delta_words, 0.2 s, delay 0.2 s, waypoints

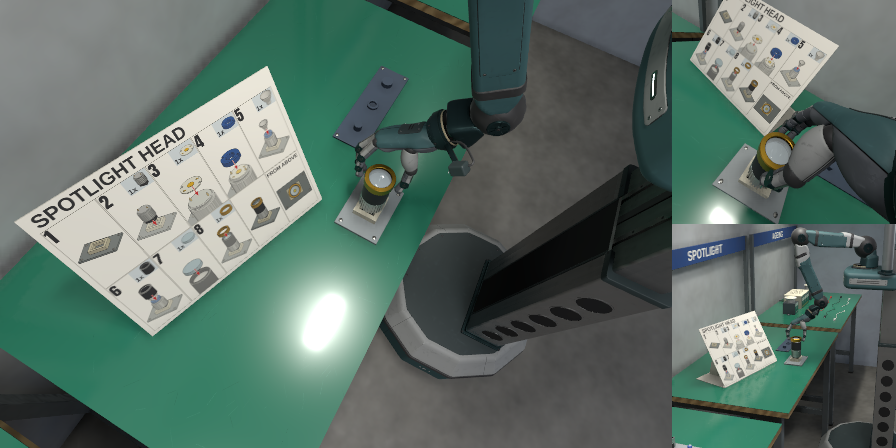R 133 626 369, -15 96 -25, -88 -2 47, 63, tips 14 7 124, 24 85 126, 6 84 125. Camera 757, 7 92 40, 100 -8 0

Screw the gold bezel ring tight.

R up 1 near 3 tipaway 16 ccw 22 tipright 5 open 1t500501500i500501500m500501500
